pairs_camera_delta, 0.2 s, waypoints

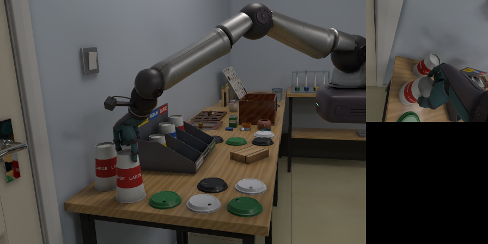R -161 93 949, 5 97 22, -67 -13 73, 37, tips 15 10 125, 15 83 125, 6 43 71, -10 40 63, -21 39 57. Base. Camera 427, -5 -97 -22

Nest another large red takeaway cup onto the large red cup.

position x=+0 y=-1 z=+0 grip=-15 thumb thumb_x=+0 thumb_y=+3 thumb_z=+0 index index_x=+0 index_y=-3 index_z=+0 middle middle_x=+0 middle_y=+0 middle_z=-3 ring ring_x=+0 ring_y=+0 ring_z=-2 little little_x=+1 little_y=+1 little_z=-2 | base forward=+0 left=+0 turn_left=+0.0
